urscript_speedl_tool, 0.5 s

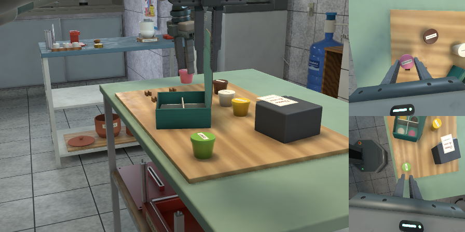R 60 151 762, 0 98 19, 100 0 4, 16. L 35 286 1361, 9 99 5, 51 0 -86, 52. Base. Camera 377, -1 32 95, 100 2 0

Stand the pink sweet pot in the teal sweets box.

speedl(in_tool([0.000, 0.000, 0.000, 0.00, 0.00, 0.00]), a=5) # right
rq_move(224) # right
speedl(in_tool([-0.100, 0.176, -0.066, -0.02, 0.00, 0.21]), a=5) # left
rq_move(155) # left
set_base([0.000, 0.000, 0.000])
